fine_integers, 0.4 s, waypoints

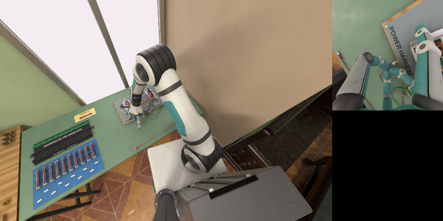R 467 267 39, -23 26 -94, 36 -87 -33, 4, tips 0 -9 132, 93 -30 143, 7 8 133, -6 7 132, -95 -31 143. Base. Camera 8 168 832, 50 -16 -85, -29 -96 0
46685,26696,3901,-27661,-5833,2520,377,0,-934,13218,9345,-3043,14330,665,816,13259,-637,741,13212,-9515,-3095,14306,0,0,0

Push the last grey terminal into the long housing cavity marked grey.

49025,27284,2752,-27733,-4462,2449,0,0,-534,12918,9051,-2895,14484,365,417,12959,-248,373,12846,-9915,-3195,14006,-15,-2,0
